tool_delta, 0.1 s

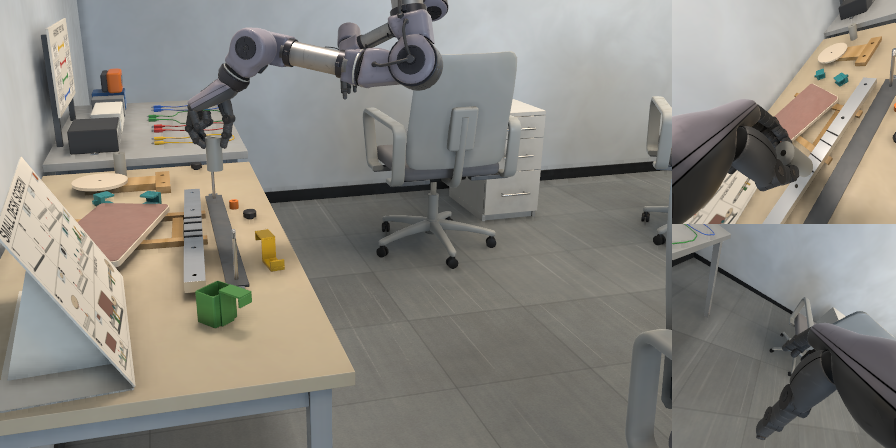R 29 410 2459, 0 100 0, 4 0 100, 96, tips 15 -12 123, 26 105 124, 5 106 125, -16 106 122, -40 102 103. L -262 344 1474, 0 100 1, 98 0 -21, 26, tips 15 -23 124, 22 -64 126, 5 -63 125, -12 -43 56, -28 -40 51. Base. Camera 1336, 0 34 94, 100 1 0

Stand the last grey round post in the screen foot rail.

R500500500500500500500t500500500i500500500m500500500r500500500 L500500500500500500485t503478494i499512496m500509496r500501500l500500500 B529514572
